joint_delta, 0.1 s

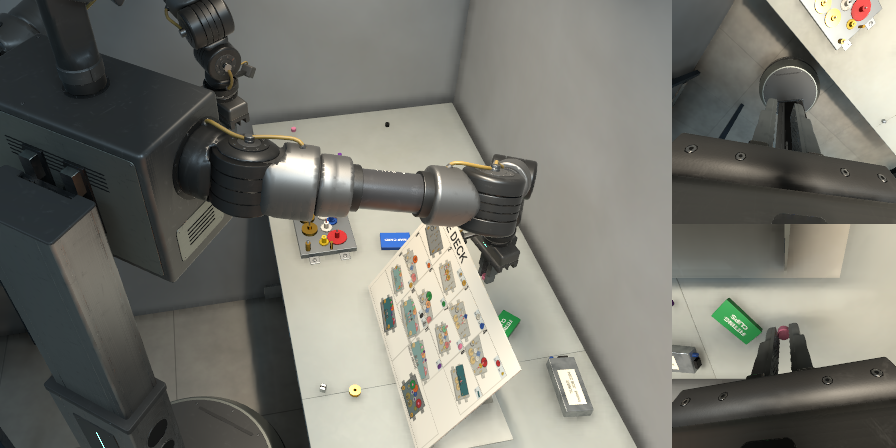R joints 73 62 -103 71 -60 1 -42, 468 -580 99, 0 0 -100, 62 79 0, 14. L joints 109 -2 -105 119 -67 10 10, 371 5 314, 0 0 -100, -34 -94 0, 19. Torso joints 930. Base. Camera -530 -717 1231, 62 32 -72, 46 -89 1

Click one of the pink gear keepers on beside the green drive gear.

R512429506478479492507486 L500500500501500500501500 B500500500
